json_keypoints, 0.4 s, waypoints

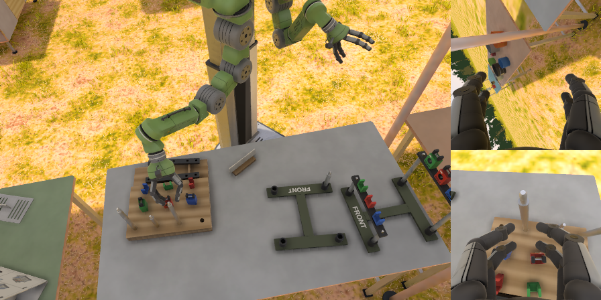R 213 -751 162, 51 -36 -78, -57 -82 0, 34, tips 18 -25 147, 18 25 147, -18 25 146, -18 -25 146. L 406 194 283, 73 26 -63, -66 3 -75, 126, tips 18 74 147, 18 -74 147, -18 -74 147, -18 74 147. Base. Camera 748 -938 1139, -43 39 -81, 76 65 -9
{"right": {"points": [151.4, -708.1, 255.7, 228.5, -729.3, 162.2, 197.4, -773.6, 162.3], "thumb": [18.5, -25.2, 146.7], "index": [18.4, 25.0, 146.5], "middle": [-18.4, 24.9, 146.5], "ring": [-18.4, -25.1, 146.5]}, "left": {"points": [317.9, 162.8, 358.2, 357.8, 196.3, 227.8, 453.9, 191.2, 337.6], "thumb": [18.4, 74.0, 146.6], "index": [18.4, -74.1, 146.5], "middle": [-18.4, -74.1, 146.5], "ring": [-18.4, 74.1, 146.5]}, "base": [0.0, 0.0, 0.000]}

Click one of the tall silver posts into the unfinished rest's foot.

{"right": {"points": [174.9, -723.3, 228.2, 252.1, -744.5, 134.8, 220.9, -788.8, 134.9], "thumb": [18.8, -24.8, 146.8], "index": [18.4, 25.8, 146.3], "middle": [-18.4, 25.1, 145.9], "ring": [-18.4, -25.3, 146.5]}, "left": {"points": [318.1, 162.7, 358.2, 357.9, 196.2, 227.8, 454.1, 191.2, 337.6]}, "base": [0.0, -0.1, 0.000]}
